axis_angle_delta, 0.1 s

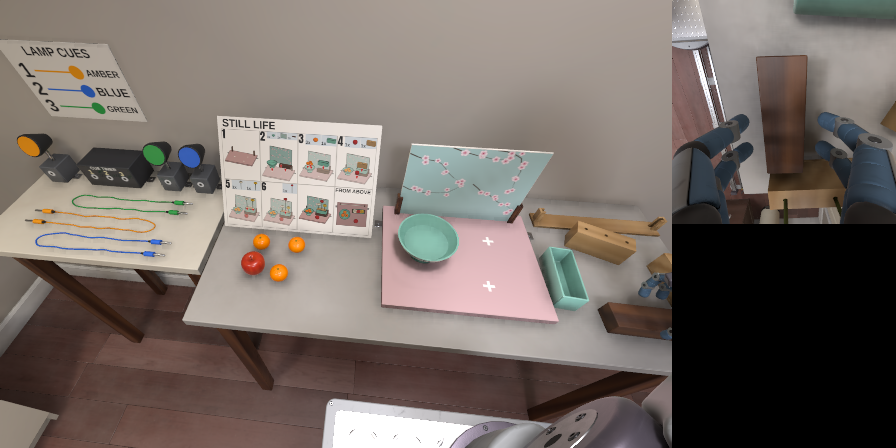R 547 -473 67, 0 0 -100, 100 -3 0, 76, tips 18 -46 147, 18 46 147, -18 46 147, -18 -46 147. Base. Camera 194 198 703, 64 6 -77, 10 -99 0

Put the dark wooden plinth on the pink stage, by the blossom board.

position: 0.0 0.0 -2.1; gripper: 7.7; thumb: 0.0 0.0 0.0; index: 0.0 0.0 0.0; middle: 0.0 0.0 0.0; ring: 0.0 0.0 0.0
base: 0.0 0.0 0.0
